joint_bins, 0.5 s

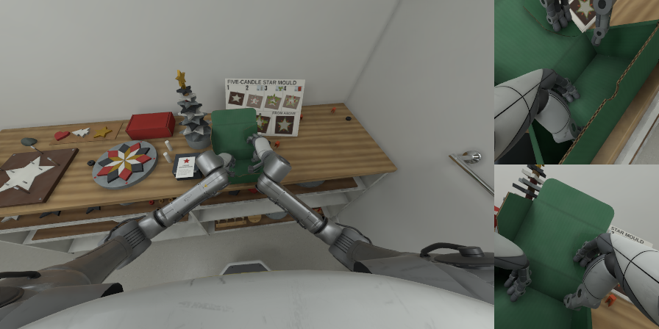R joints 13 17 -40 105 -20 -47 59, 637 -65 108, 47 26 -84, 87 4 50, 68, tips 12 8 134, 26 93 135, 6 92 135, -11 94 132. L joints 24 21 -49 103 9 -70 39, 586 49 18, 1 0 -100, -93 36 -1, 60, tips 13 -15 134, 25 -90 135, 7 -92 135, -11 -94 131. Torso joints 842. Base. Head -4 53. Camera 126 -6 692, 59 -4 -80, -8 -100 0

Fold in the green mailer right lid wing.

137 158 128 172 201 69 108 173 128 128 128 128 128 129 129 129 129 128 128 128 128 128 128 128 128 128 128 163 128 128 128 128 128 128 128 128 128 128 128 128 128 128 128 128 128 128
